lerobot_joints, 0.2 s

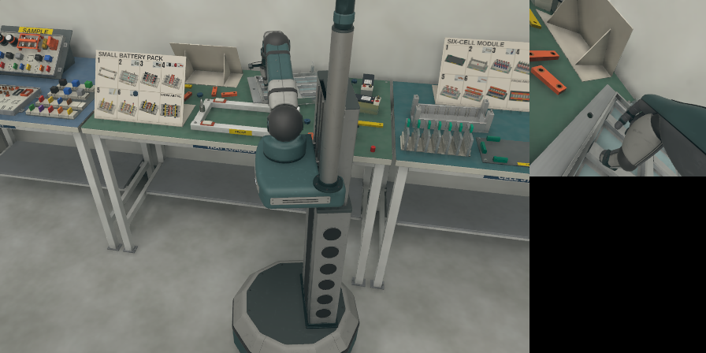R joints 88 63 59 20 -3, 101 -750 916, -3 0 -100, 7 -100 0, 27, tips 15 18 124, 15 75 126, 7 44 74. Torso joints 683. Base. Camera 148 1236 1947, -1 -78 -63, -100 3 -1
{"j1.pos": 87.8, "j2.pos": 63.4, "j3.pos": 59.4, "j4.pos": 20.2, "j5.pos": -2.6, "grip.pos": 28, "thumb_x.pos": 14.8, "thumb_y.pos": 17.9, "thumb_z.pos": 124.3, "index_x.pos": 15.0, "index_y.pos": 75.2, "index_z.pos": 125.5, "middle_x.pos": 6.5, "middle_y.pos": 44.0, "middle_z.pos": 73.8, "t1.pos": 682.5, "forward.pos": 0.0, "left.pos": 0.0, "turn_left.pos": 0.0}

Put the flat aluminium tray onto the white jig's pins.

{"j1.pos": 87.8, "j2.pos": 63.4, "j3.pos": 59.3, "j4.pos": 20.3, "j5.pos": -2.7, "grip.pos": 28, "thumb_x.pos": 14.9, "thumb_y.pos": 17.4, "thumb_z.pos": 124.0, "index_x.pos": 14.6, "index_y.pos": 75.7, "index_z.pos": 125.4, "middle_x.pos": 6.5, "middle_y.pos": 44.0, "middle_z.pos": 73.2, "t1.pos": 682.5, "forward.pos": -27.5, "left.pos": -0.3, "turn_left.pos": 1.3}
